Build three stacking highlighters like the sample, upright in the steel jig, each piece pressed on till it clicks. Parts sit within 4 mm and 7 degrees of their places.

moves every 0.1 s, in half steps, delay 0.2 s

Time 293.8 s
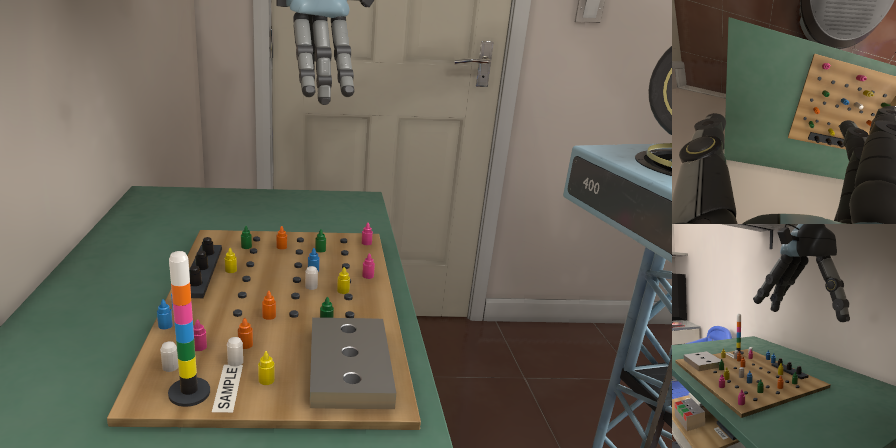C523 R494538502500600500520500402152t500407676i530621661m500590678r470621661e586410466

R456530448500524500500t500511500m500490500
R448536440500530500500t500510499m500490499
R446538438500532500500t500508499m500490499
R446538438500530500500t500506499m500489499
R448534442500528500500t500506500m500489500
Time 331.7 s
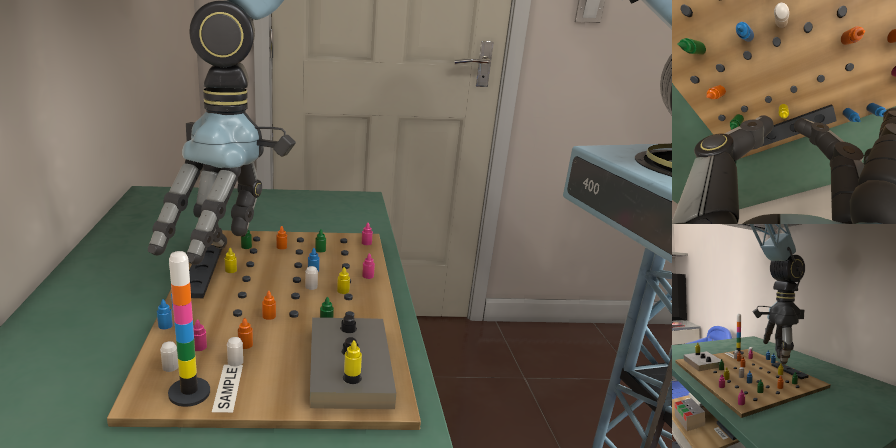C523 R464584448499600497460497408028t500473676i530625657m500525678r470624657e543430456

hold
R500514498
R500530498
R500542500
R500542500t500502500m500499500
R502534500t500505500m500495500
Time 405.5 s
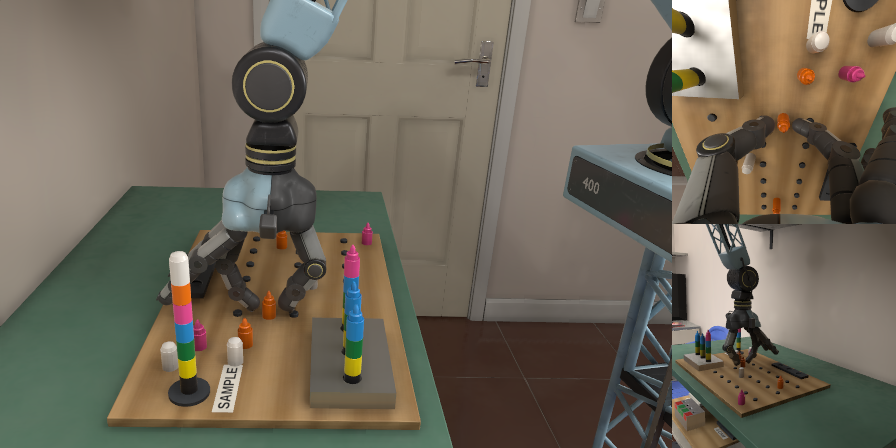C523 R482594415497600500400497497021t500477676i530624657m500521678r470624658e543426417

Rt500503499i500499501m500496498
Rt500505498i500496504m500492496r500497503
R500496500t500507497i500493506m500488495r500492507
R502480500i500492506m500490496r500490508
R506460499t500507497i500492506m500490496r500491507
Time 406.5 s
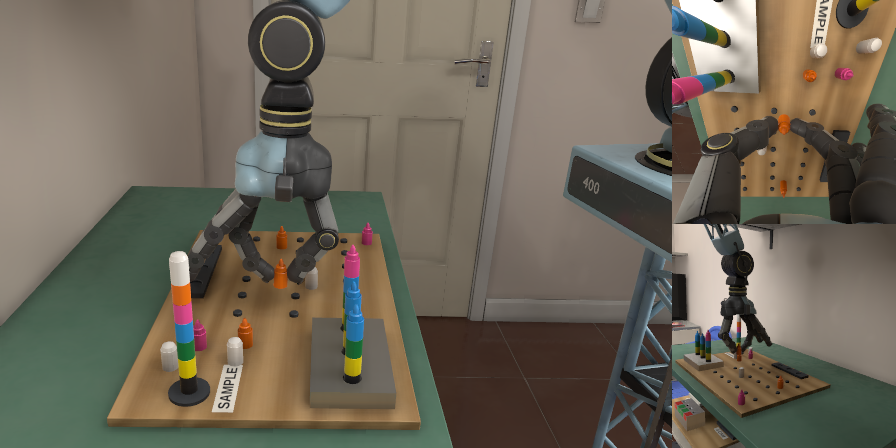C523 R488580414497600500400497497014t500481675i530610668m500517677r470609670e554418417

R564432464500500500500t500507498i500492505r500501500
R556438457i500491504r500501499
R548448457i500493503r500498501
R535468464
R523486475
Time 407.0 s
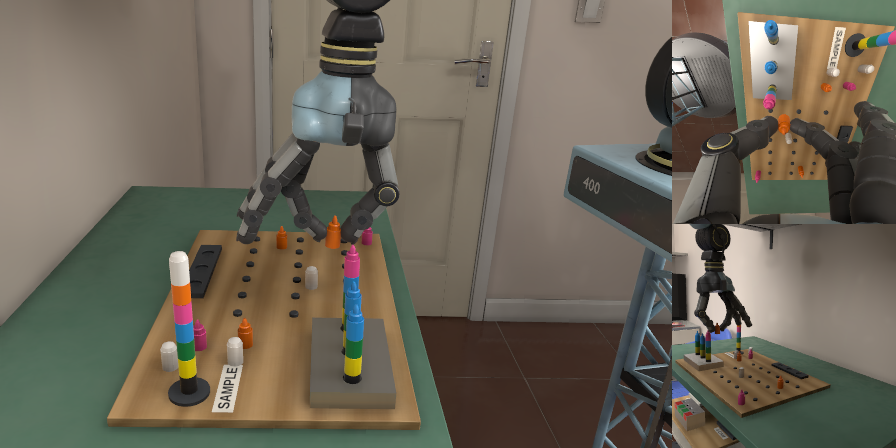C523 R504563405495600500400495497014t500480675i530597675m500517677r470606671e579406417

R510496490i500499501m500490497r500496502
R503498497
hold
Rr500497501
R500502500t500508497i500501500m500487495
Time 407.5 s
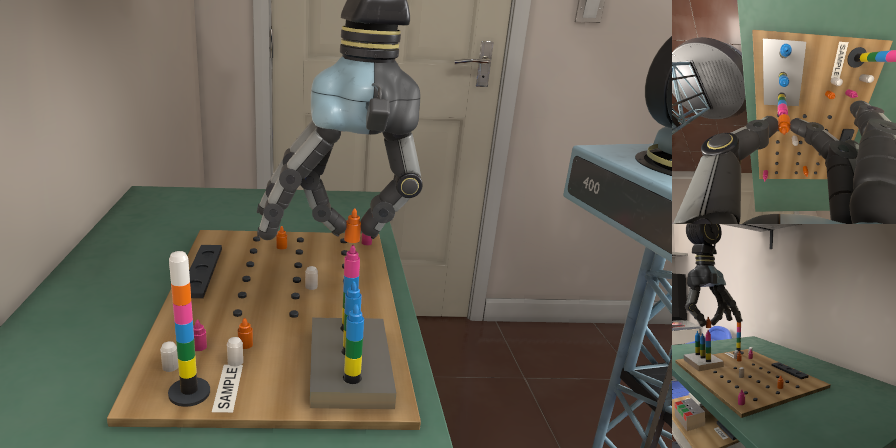C523 R508559401496600500400496497014t500481675i530595676m500518678r470601674e586404417

R500508500499500496500t500513495i500501499m500480492
R500512498499500494500r500497501
R498516498t500514495m500480492r500497501
R500518500500500498500i500499500
R500516500
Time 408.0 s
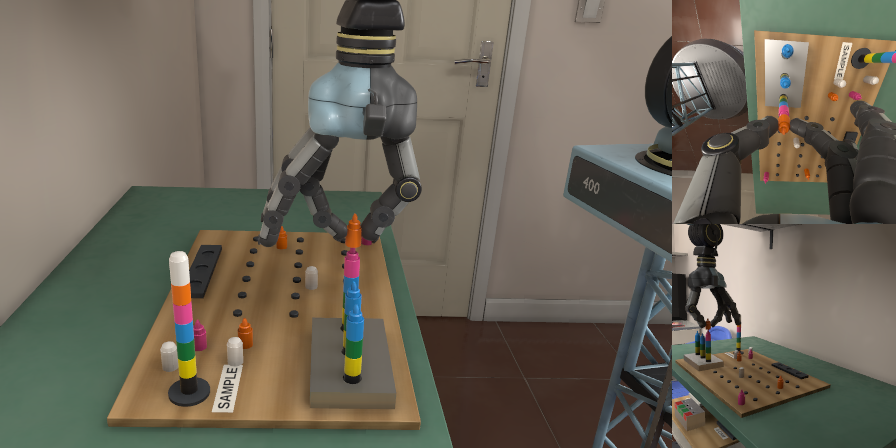C523 R508562401499600500400499497013t500481675i530595676m500517677r470596676e582405416

R500512500
R500506500
hold
hold
R500508500t500521490i500503499m500467484r500502499
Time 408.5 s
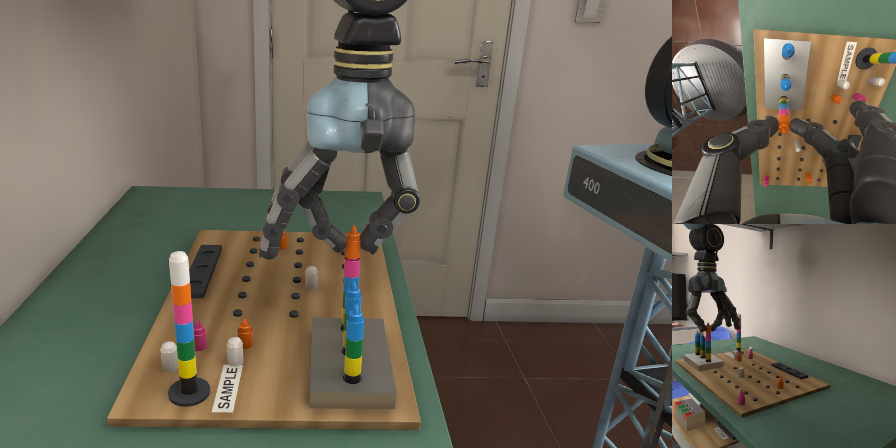C523 R508564401499600499400499497013t500481675i530594676m500517678r470595676e580406416

R500516502t500531483m500454472
R500520500t500532483i500501500m500454471r500501500
R502522500t500531483m500453470r500499500
R502522500r500498501
Rt500530484i500499501
hold
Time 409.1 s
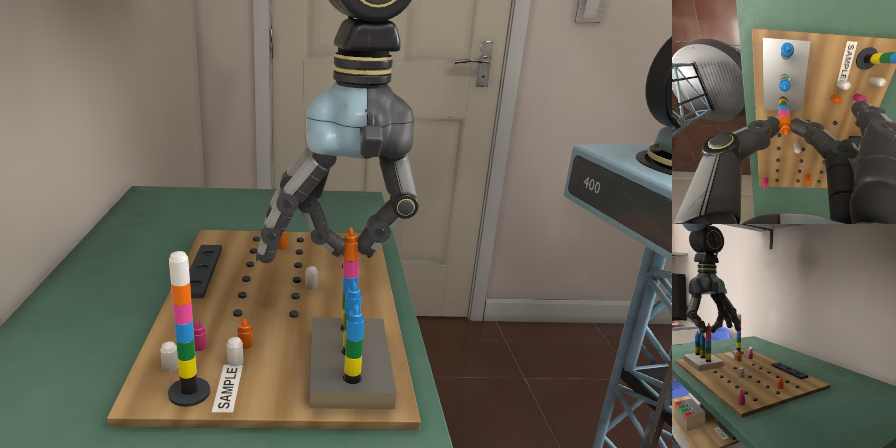C523 R508566401499600499400499497011t500483674i530596675m500517677r470596675e578406415

hold
R502508502
R502498502t500523489m500462480
Rt500508497m500486495
R502500500t500500499m500499500
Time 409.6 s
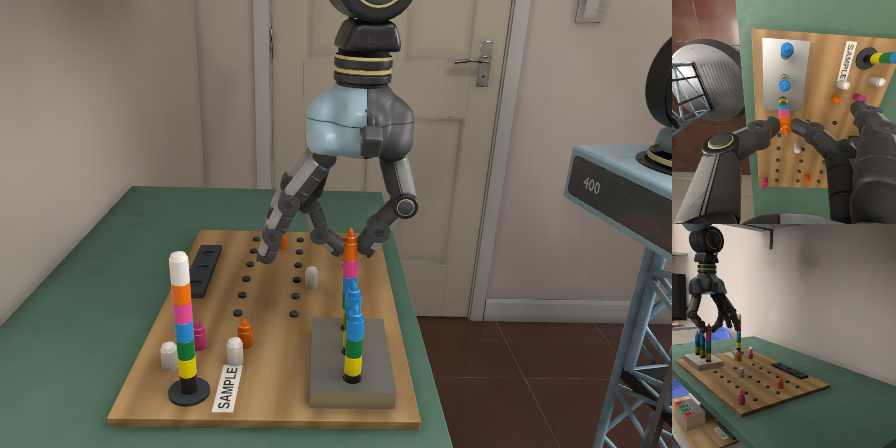C523 R508566401499600499400499497011t500483674i530595676m500517677r470595676e579406415

Rt500500499m500501500
Rt500500499
hold
Rt500498500m500501500
Rt500496500m500503500
Rm500503499
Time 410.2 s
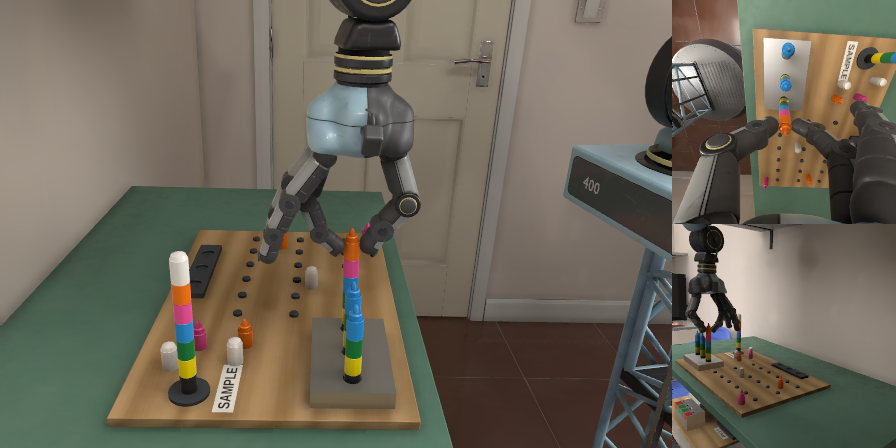C523 R508566401499600499400499497016t500481674i530595676m500520678r470595676e579406415

Ri500502499r500502499
R500498502t500497501i500515491m500502500r500515492
R501482504t500497501i500520488r500517491
R502468510t500497501i500522486m500501501r500516490
R505470534500498500500i500516489m500501501r500515489
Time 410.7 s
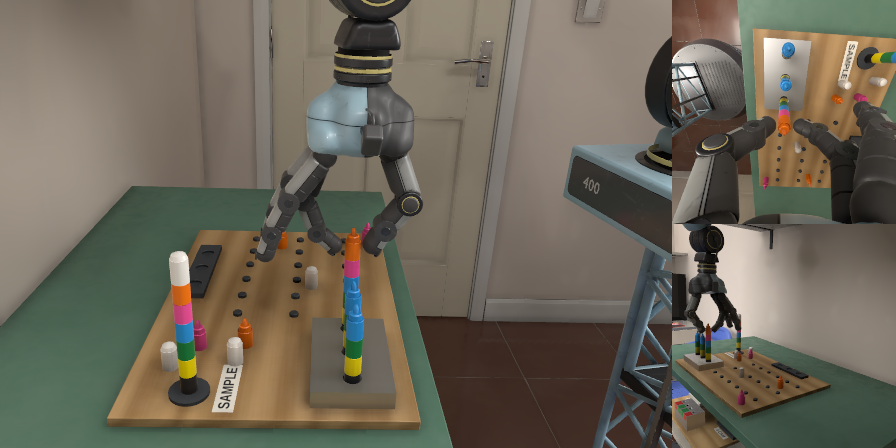C523 R508564401499600499400499497024t500476675i530607670m500523677r470606671e580406416

R507488562t500498501i500510492r500513490
R508510586500496500500r500509493
R511524598i500502498r500506496
R514532601502498502500i500504496
R514536601502498502500
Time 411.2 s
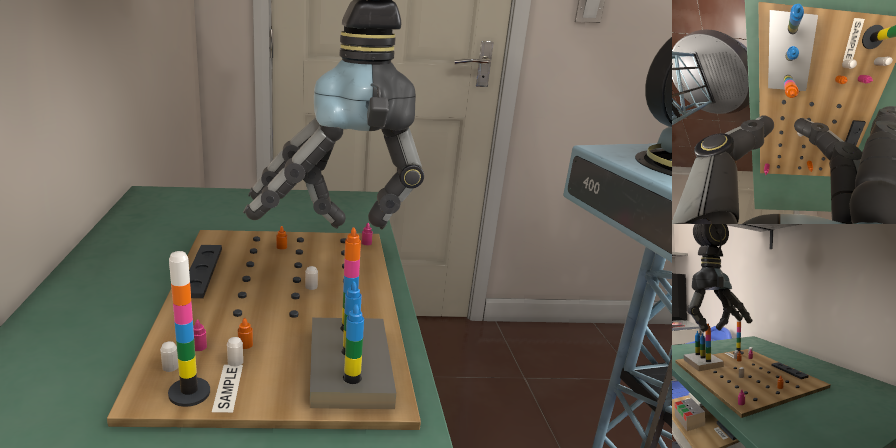C523 R510563418499600499400499495028t500474676i530621661m500525678r470623658e583404422

R513536599500496502500
R514536601500496500500
R514536601i500505496
R511536600502498502500
R511536600502496502500
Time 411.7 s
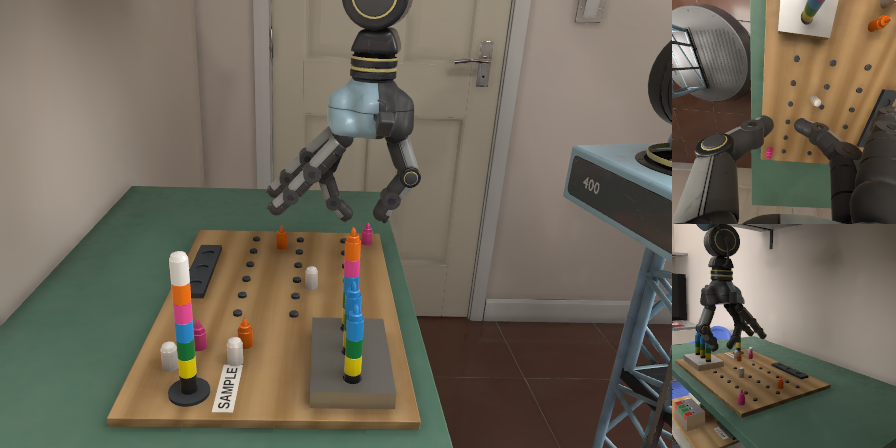C523 R514571441498600499400498492028t500474676i530621660m500525678r470625657e578406429

R513536599i500501499
R513536597500498502500
R511534590500498502500
R509524570
R506516548502498500500
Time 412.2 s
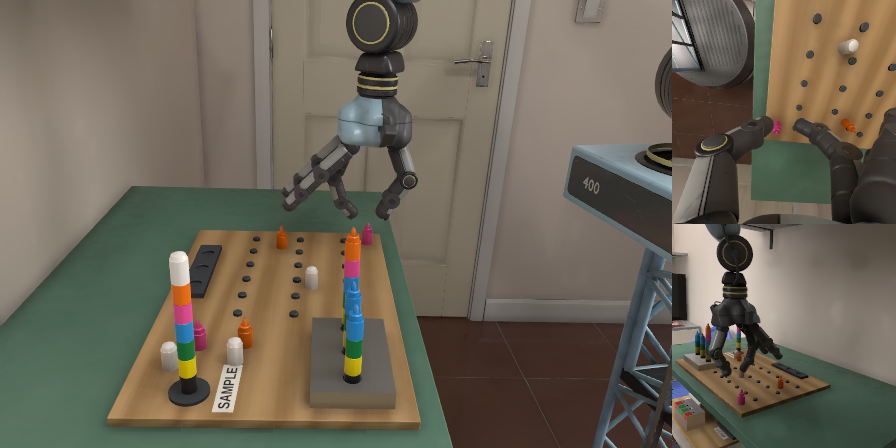C523 R517582469497600499401497489028t500474676i530625656m500525678r470624657e568411445

R503508524
hold
hold
hold
hold
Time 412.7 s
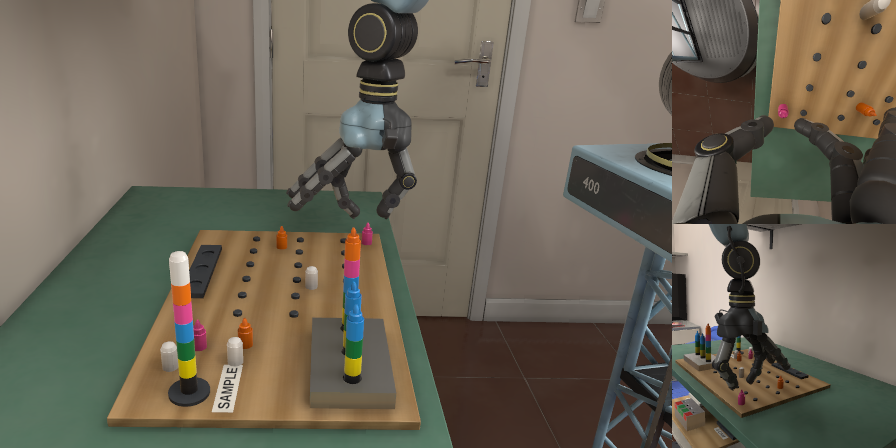C523 R518584476498600499401498488028t500474676i530625656m500524678r470624657e566413449

R500514500
R502530500
R500542500
R500542500500500502500t500502500m500498500
R500534498t500505500m500495500
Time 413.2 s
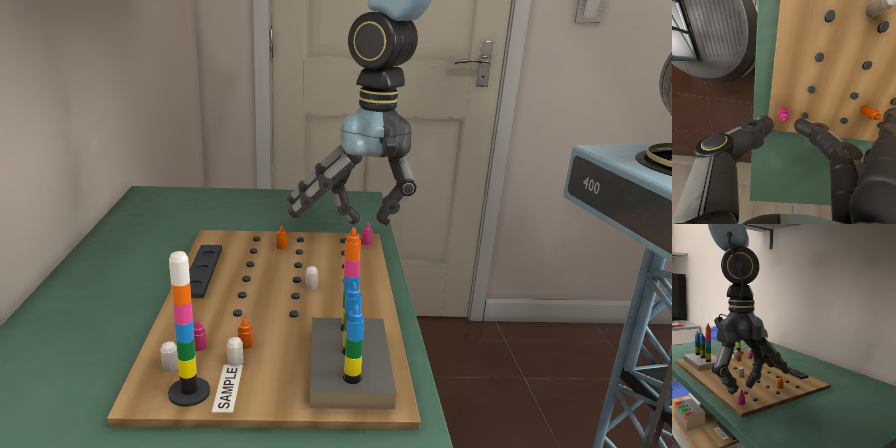C523 R518589476498600500401498489028t500474676i530625656m500524678r470624657e562416451

R502524498m500495500
Rt500505500m500495500
Rt500505500m500495500
Rt500505500m500495500
R500500500t500501500m500498499
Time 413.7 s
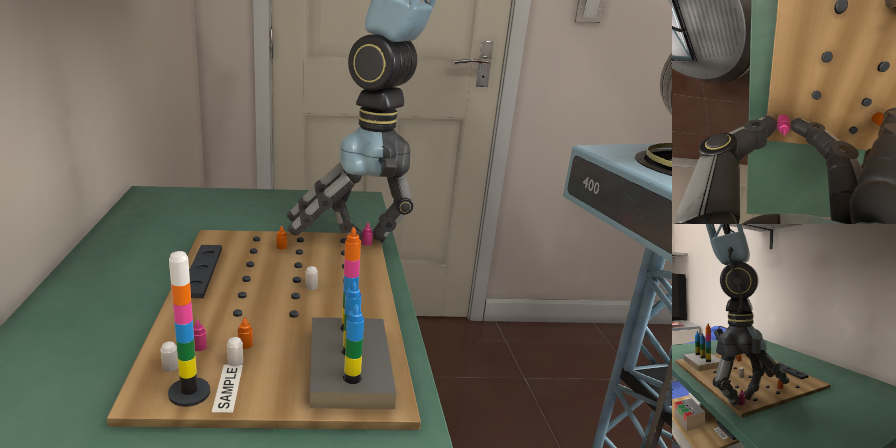C523 R518595476497600500401497489018t500479676i530625656m500519678r470624657e558418454

Rt500503498i500497503m500493497r500497502
R500498500t500506497i500493506m500489495r500493506
R499482496t500507497i500493506m500489495r500493506
R501462487i500492506m500489496r500492506
R503448458t500507498i500492506r500492506
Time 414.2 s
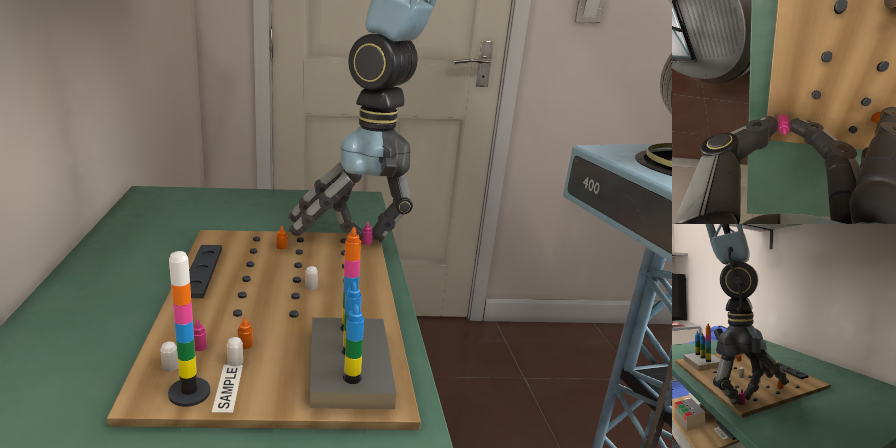C523 R518594476497600500401497489014t500480675i530621660m500517678r470620661e558418454

R501444428i500492506r500492506
R500446408i500492505r500492505
R499450402i500492505r500492505
R499452402i500492505r500492505
R497454400i500492505r500492504
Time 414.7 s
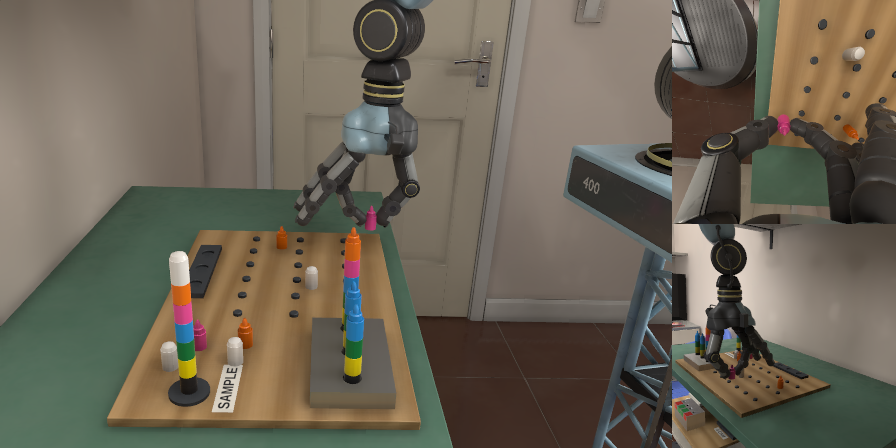C523 R518581460496600500401497489013t500481675i530609669m500517677r470608670e569410441

R498454398i500492504
R496454398
R494454399r500495502
R493456401i500496501
R490456400
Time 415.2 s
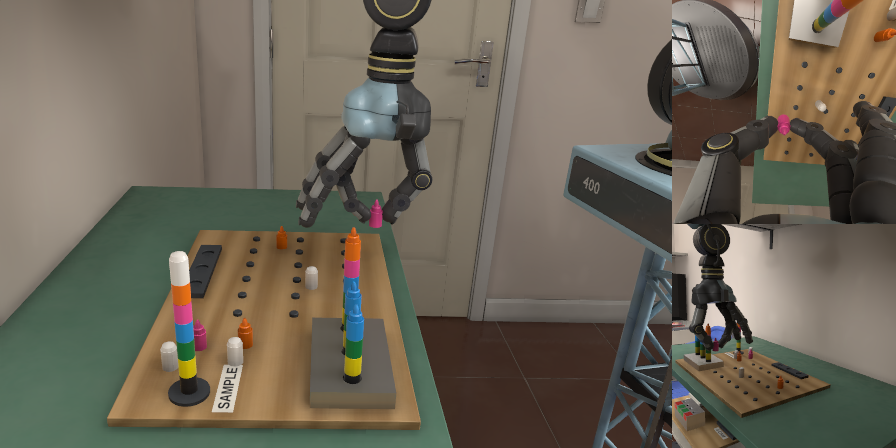C523 R518569434496600501401497489013t500481675i530598675m500517677r470599674e583404427

R487454401
R485454401
R483458401
R477470405
R475488411
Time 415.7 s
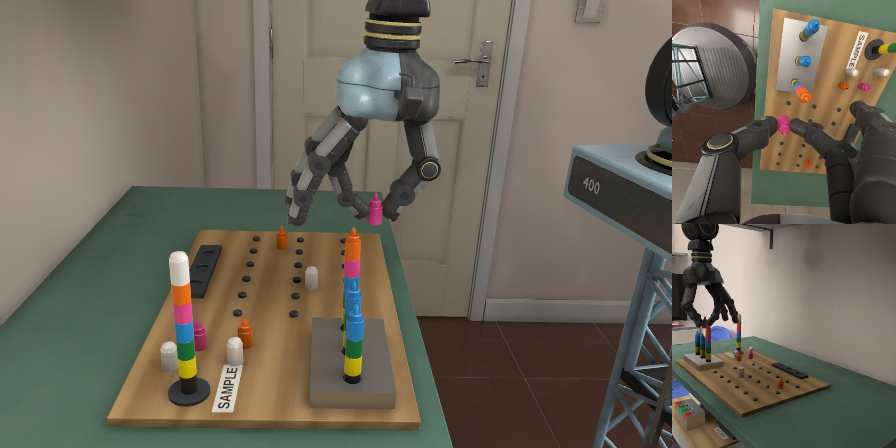C523 R514557408497600501401497489013t500481675i530594676m500517677r470595676e592402421

R477522431498500500500
R482550453
R487556476
R494546493
R500526500
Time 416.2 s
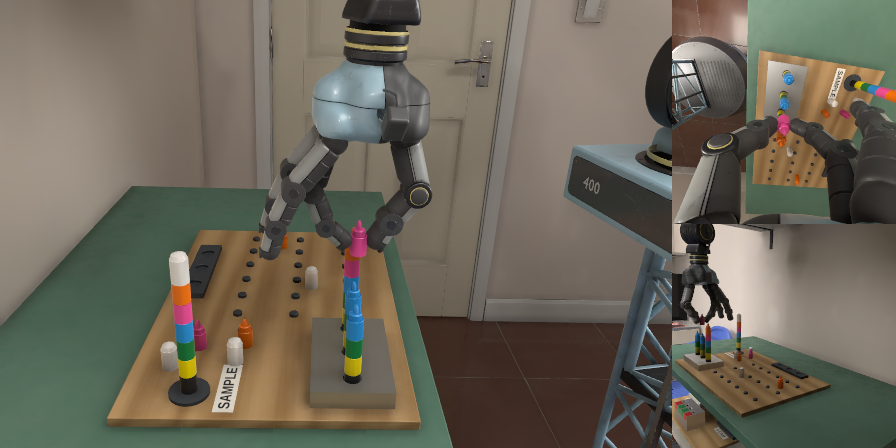C523 R508562389497600500401497489013t500481675i530594676m500517677r470595676e582405413

hold
hold
hold
hold
R500506500t500508497i500501500m500487496
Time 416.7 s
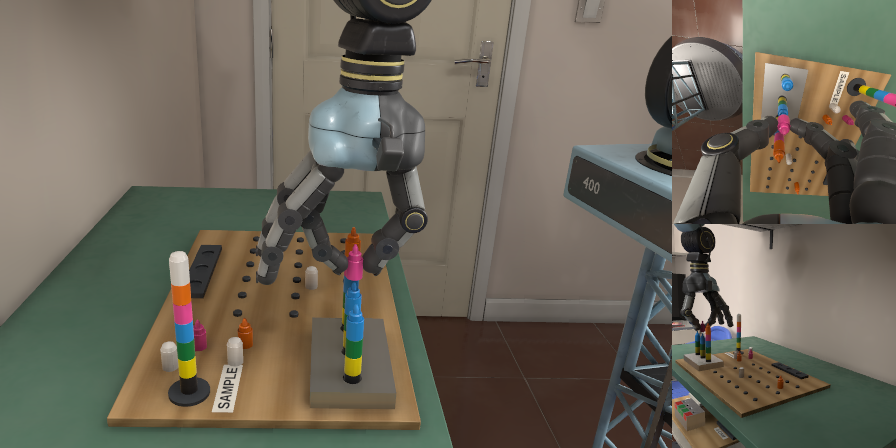C523 R508565389496600500401496489013t500481675i530594676m500517677r470595676e580406412

R500512500t500513495m500481492r500501500
R500518500m500480492
R500518500t500514494m500479491r500499500
R500516500
R500512500
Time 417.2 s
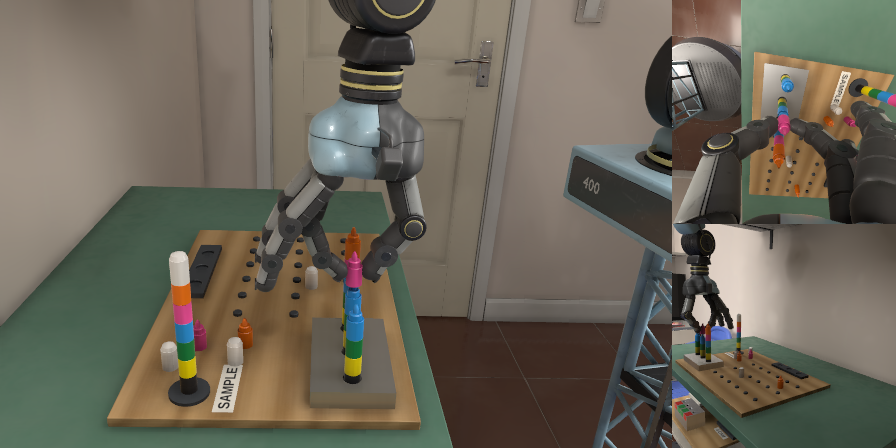C523 R508568389496600500401496489012t500481675i530596676m500517678r470596676e578407411

hold
hold
hold
R500508500t500521490i500502499m500467483r500503499
R500516500t500531483m500454471
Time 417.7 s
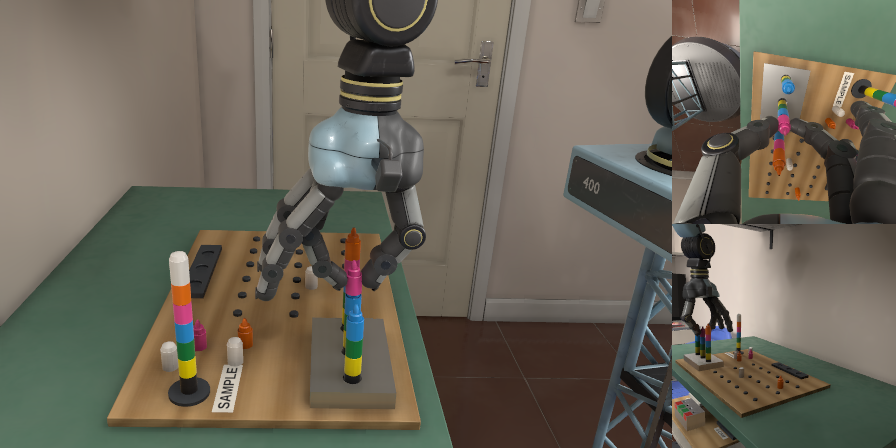C523 R508570389496600500401496489012t500481675i530596676m500517678r470594676e576408411

R500520500t500531483i500501500m500453470r500502500
R502520502i500499501r500499500
R502520502500500500500i500498501r500498501
Rt500529485
hold
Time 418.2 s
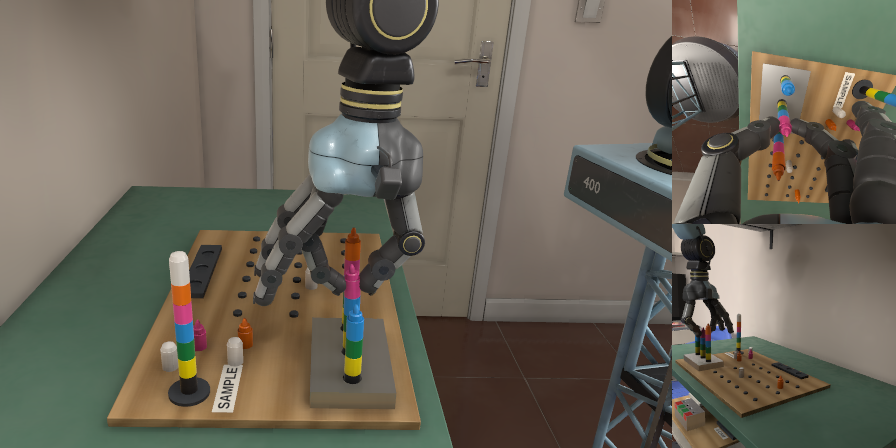C523 R508572389496600500401496489010t500484674i530596676m500517677r470595676e574408410

hold
R502508502
R502498502t500523490m500462480
R502498502t500508497m500486495
Rt500500499m500500501
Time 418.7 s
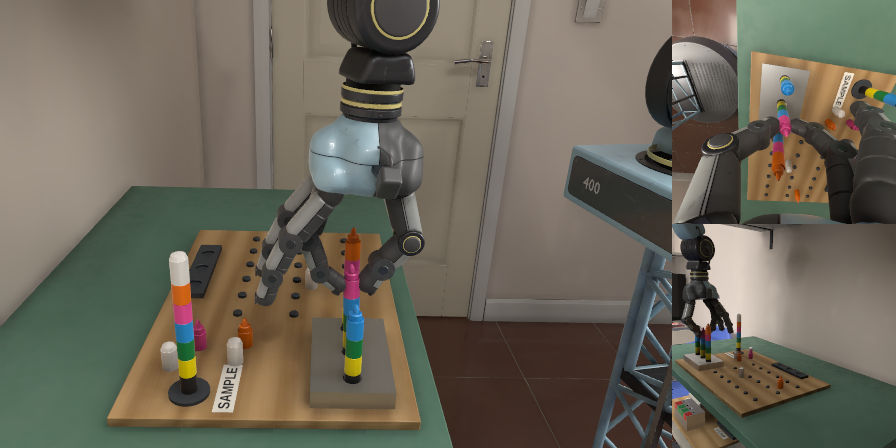C523 R508571389495600500401495489011t500483674i530595676m500517677r470595676e575408410

Rt500500499m500501500
Rt500500499
Rt500500499m500500499
Rt500498499m500502499
Rt500497500m500503500
Rt500497500m500503500
Ri500505497m500503500r500505497
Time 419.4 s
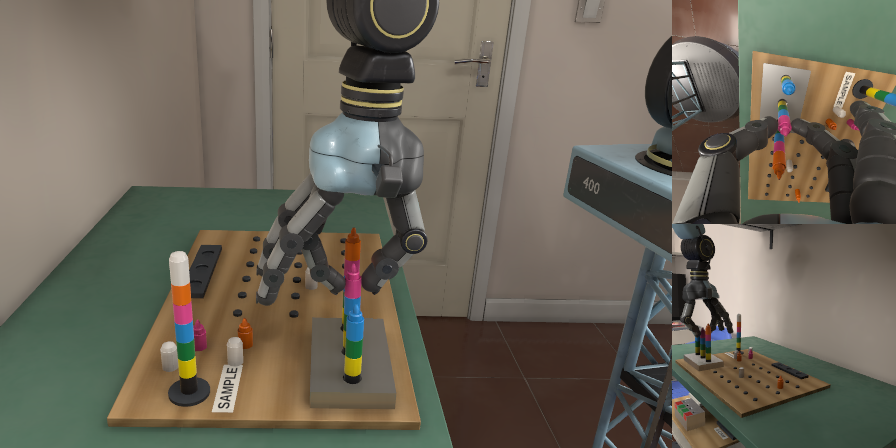C523 R508571389496600500401496489017t500480674i530595676m500520677r470595676e575408410

R500496500t500497501i500516491r500516491
R500480500t500497501i500520488m500502500r500517491
R497462503498500500500t500497502i500519488m500501501r500516490
R488448511494500499500i500515489r500514490
R474450520487500497500t500498501i500509493r500512491
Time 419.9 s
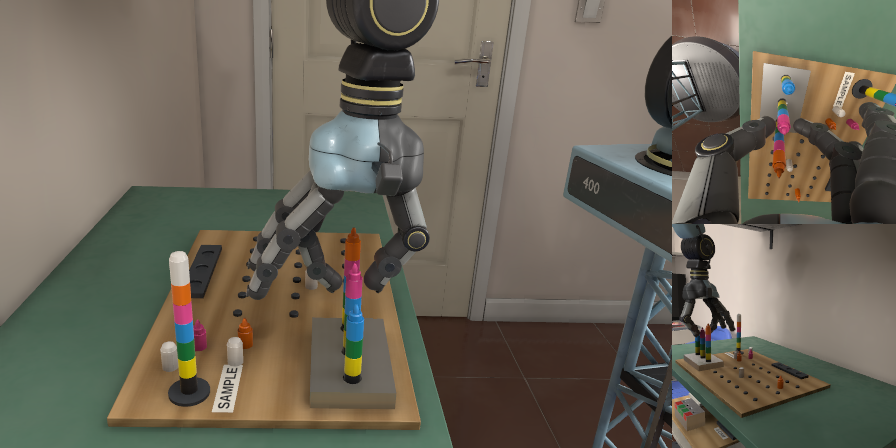C523 R508569389496600500401496489025t500476675i530611667m500524677r470610668e578407412

R451470527479500496500i500506495r500509493e488502531
R433500529474498495500i500504497e453516520
R418526520474498495500e419532515
R413540507479500496500r500501499
R415550494483500498500
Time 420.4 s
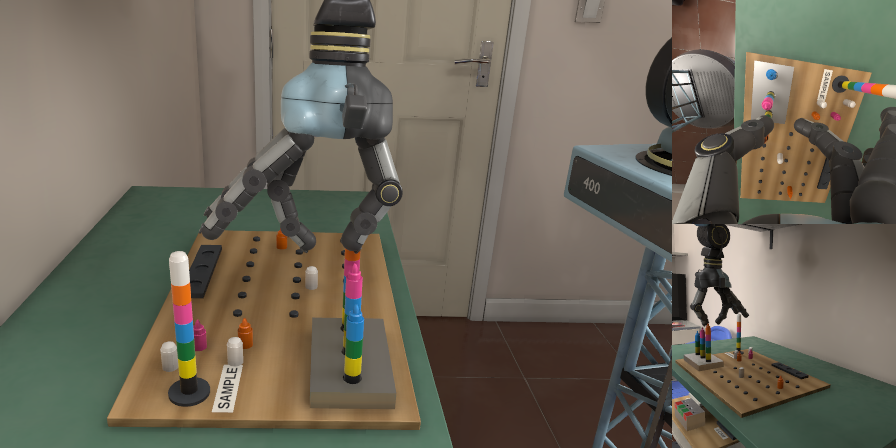C523 R499561394498599486401497488027t500474676i530624658m500524678r470624658e576407418

R421558484487500499500
R437568481
R453572484
R473560489498500502500
R489544494
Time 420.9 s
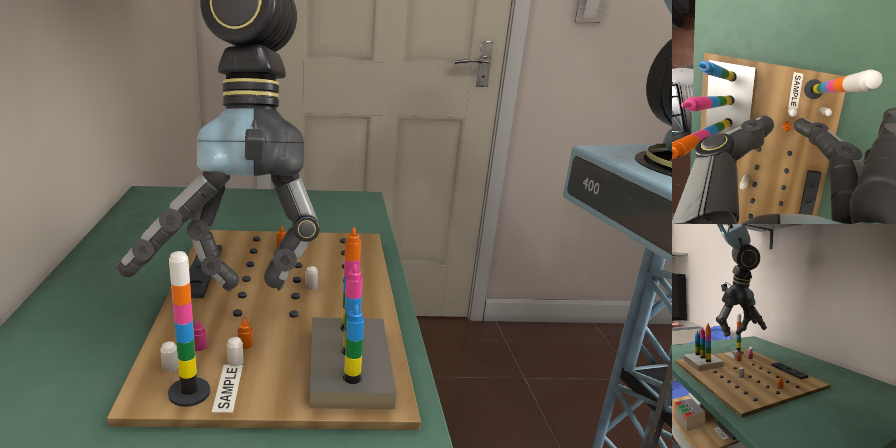C523 R478576392502596473401498488027t500474676i530625657m500524678r470625657e548422420

R498522498
hold
hold
hold
R500514500
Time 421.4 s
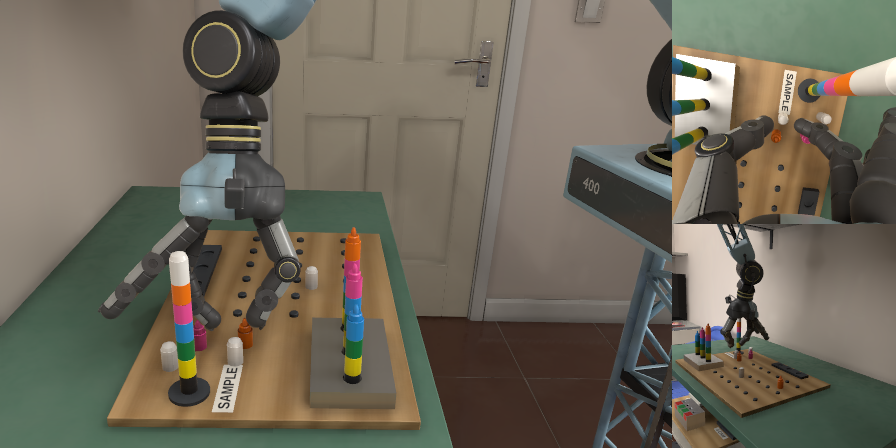C523 R475584391501596473401497488027t500474676i530625657m500524678r470625657e543426420

R500528500500502500500
R500538500
R500538500t500501500m500498500
R500530500t500505500m500494500
R500520500
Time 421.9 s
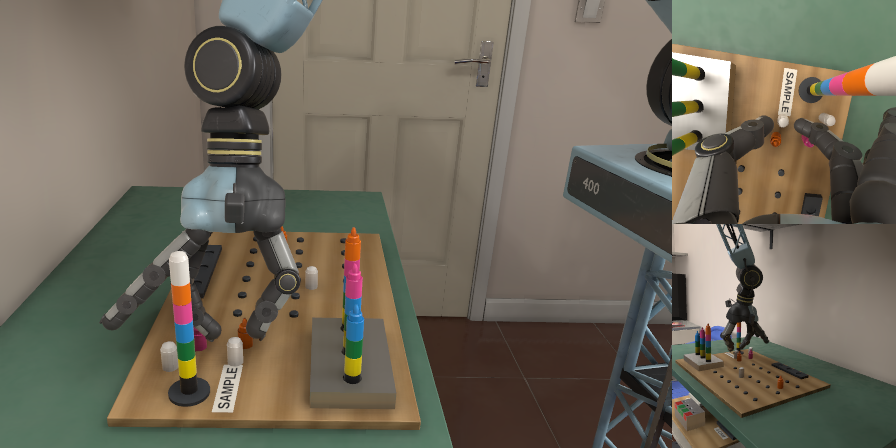C523 R475590391501596473401498489027t500474676i530625657m500524678r470625657e539429421

R500510500t500505500m500494500
Rt500505500m500495500
Rt500505500
Rt500501499i500499501m500496498
Rt500503498i500496503m500492496r500496503
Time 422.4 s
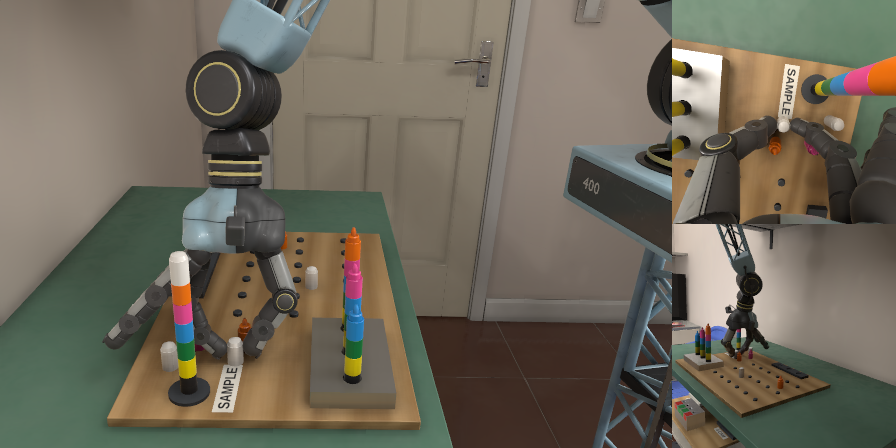C523 R475594391501596473401497489016t500479676i530625657m500518679r470625657e537431421

R500496500t500506497i500493506m500487494r500493506
R502480500i500493506r500493506
R504458501i500492506m500489496r500492506
R515432505500504500500t500507498i500492506r500492506
R529414510500508500500i500492506r500492506
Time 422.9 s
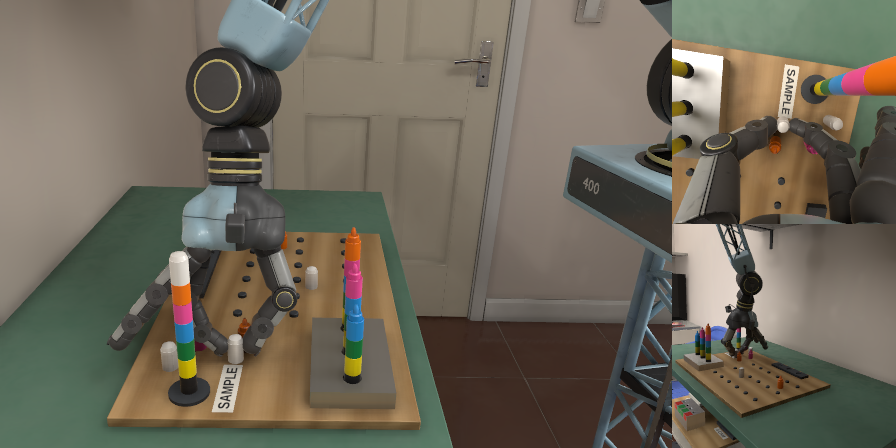C523 R475591391500596473401497489013t500479675i530618662m500516677r470618662e540428421

R546410515500514500500i500492505r500492505
R557416518500518500500i500492505r500492505
R566424522500520500500i500493504r500492505
R571428526500520500500i500493504r500492505
R575432525500522498500
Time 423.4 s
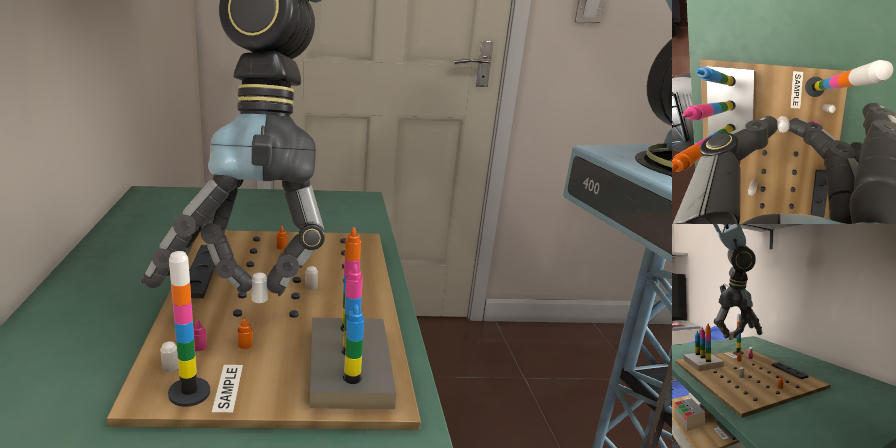C523 R485570394496596473400496500013t500480675i530606671m500516678r470606671e563413422

R575436525500522498500i500495503r500497502
R568446522500520498500
R560460520500518500500
R542484513502512498500r500501499
R524504507502506498500
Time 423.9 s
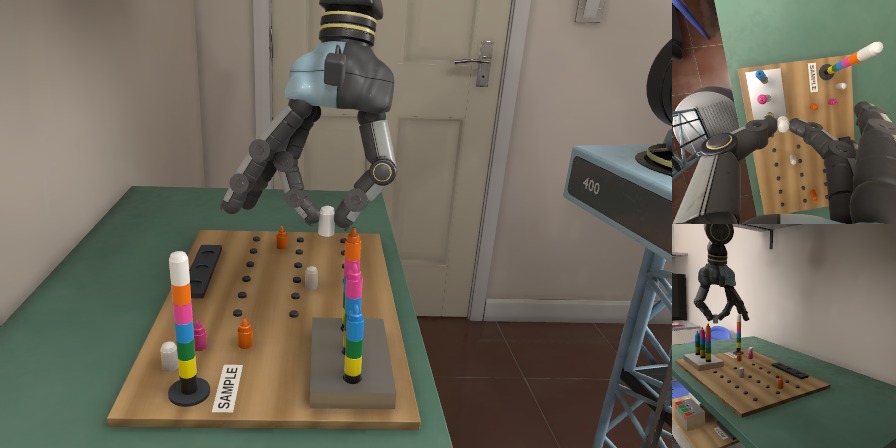C523 R504554400490596473402496520013t500480675i530599675m500516678r470600675e591402425

hold
R500504502m500490496r500498500
hold
Rr500496501
R500502500t500508497i500501499m500487495r500497501
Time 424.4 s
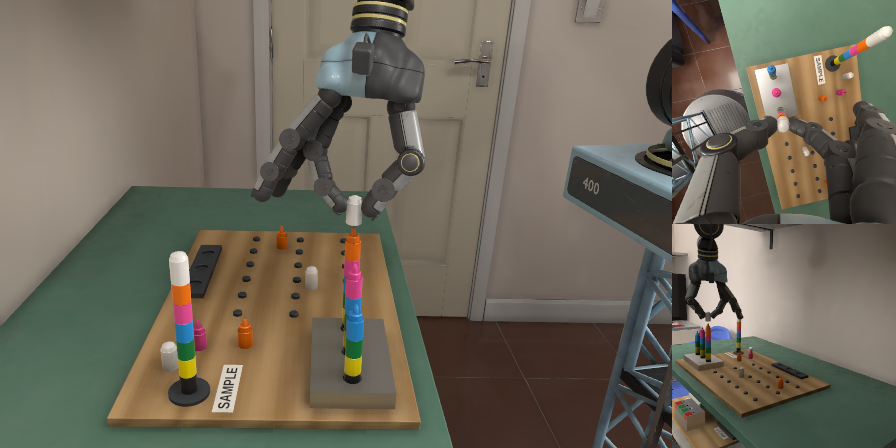C523 R508553402490596474403496524013t500480675i530599675m500516678r470600674e593401425

R500506500500500498500t500513495m500481492
R498512500i500500499m500480492
R498516500t500513495i500498501r500499501
R500518500i500496501
R502516500m500480491
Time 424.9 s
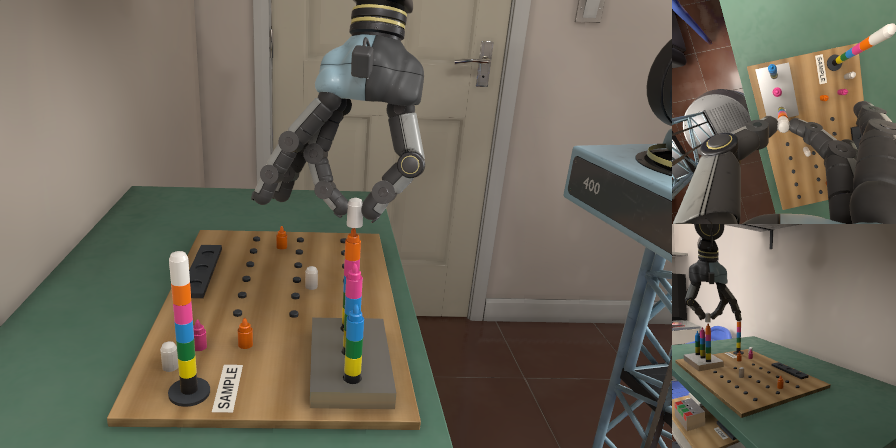C523 R508555402491596474403497524012t500480675i530599675m500516677r470596675e591402425

R500512500
R500506500
hold
hold
hold
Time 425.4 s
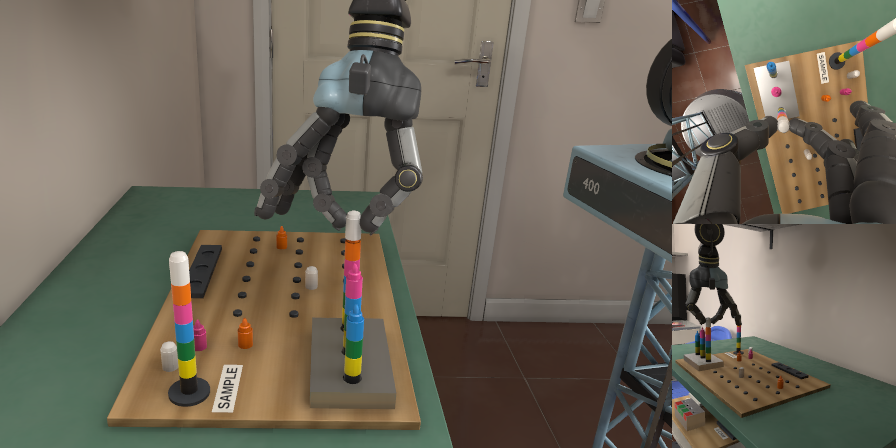C523 R508558402491596474403497524012t500480675i530595676m500516678r470595676e588403425

R500508500t500521490i500503499m500468483r500502499
R500516502t500531483m500455471
R500520500t500531483i500501500m500454470r500501499
R502522500i500499501r500499500
Rt500529485i500498501
R502518500i500498501m500453470
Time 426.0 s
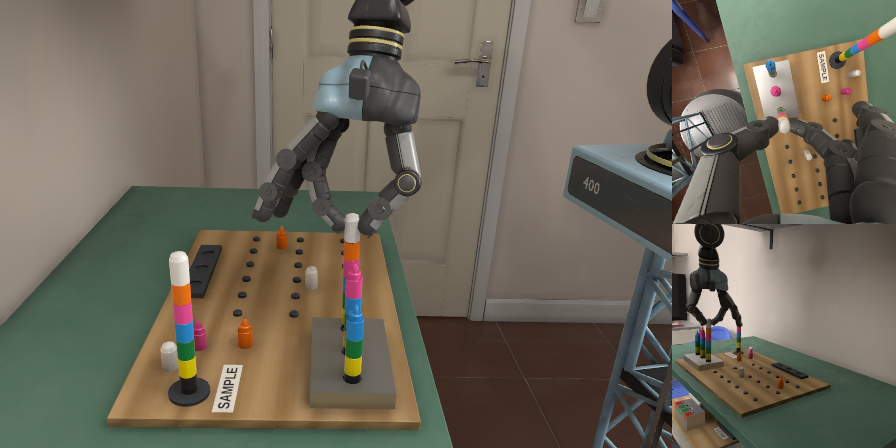C523 R508560402490596474403497524010t500482674i530597675m500516677r470596675e586403425

hold
hold
R502508498
R502498498t500522490m500462480
R502498498t500508497m500486495
Rt500500499m500500501
